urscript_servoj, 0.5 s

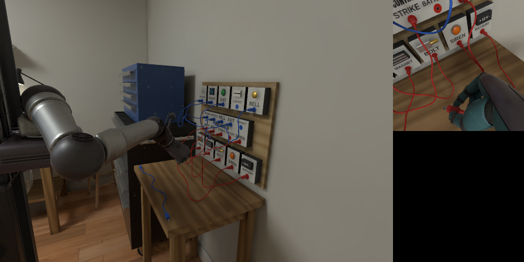R joints 72 104 82 119 46 -56 -62, 548 8 129, 28 66 -70, 72 -62 -30, 2, tips 16 34 124, 16 57 126, 7 45 65, -10 42 58, -22 41 52. Torso joints 729. Base. Camera 200 -785 456, 46 86 -23, 89 -46 4
servoj([1.2570, 1.8130, 1.4278, 2.0789, 0.8042, -0.9861, -1.0782])
rq_move(250)
set_thumb([0.016, 0.034, 0.124])
set_index([0.016, 0.057, 0.126])
set_middle([0.007, 0.045, 0.065])
set_ring([-0.010, 0.042, 0.058])
set_little([-0.022, 0.041, 0.052])
set_torso([0.729])
set_base([0.000, 0.000, 0.0000])

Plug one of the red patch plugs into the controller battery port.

servoj([1.1624, 1.8027, 1.5659, 1.9377, 0.8668, -1.2235, -0.7807])
rq_move(255)
set_thumb([0.016, 0.040, 0.123])
set_index([0.016, 0.050, 0.124])
set_little([-0.021, 0.041, 0.052])
set_base([0.000, 0.000, 0.0001])
